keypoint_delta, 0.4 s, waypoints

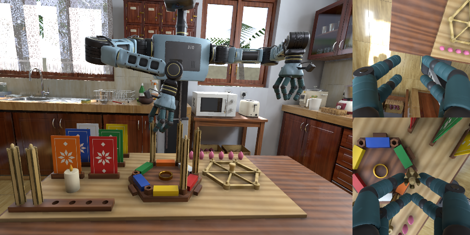R -62 177 640, -24 96 -14, -55 -2 83, 17, tips 19 -15 129, 19 18 131, -19 7 128, -19 -7 128. L 470 44 746, 0 100 0, -97 0 -23, 32, tips 19 24 131, 19 -24 131, -19 -24 131, -19 24 131. Base. Camera 347, 1 20 98, 100 -4 0

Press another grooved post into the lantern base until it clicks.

R499458501504501496498501504t500498501i500502500m500508501r500492501 L500499501495500498504500500t500500500i500499500m500499500r500500500 B500500500
